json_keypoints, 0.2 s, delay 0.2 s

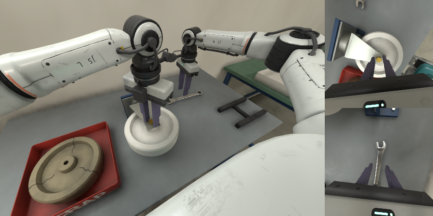R 543 -386 61, 0 1 -100, 99 -14 0, 48. L 384 -127 128, 0 0 -100, -86 -52 0, 29. Base. Head -29 46. Camera 141 -39 450, 62 -33 -71, -48 -88 0
{"right": {"points": [543.2, -387.2, 181.2, 509.8, -381.5, 61.2, 576.9, -390.9, 61.2]}, "left": {"points": [383.9, -126.9, 248.1, 363.1, -139.3, 128.0, 405.2, -113.9, 128.1]}, "base": [0.0, 0.0, 0.000], "head": [-0.497, 0.795]}

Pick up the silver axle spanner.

{"right": {"points": [543.3, -387.2, 175.7, 509.8, -381.7, 55.7, 576.9, -390.8, 55.7]}, "left": {"points": [384.1, -127.0, 248.1, 367.4, -144.7, 128.0, 401.0, -108.7, 128.1]}, "base": [0.0, 0.1, 0.000]}
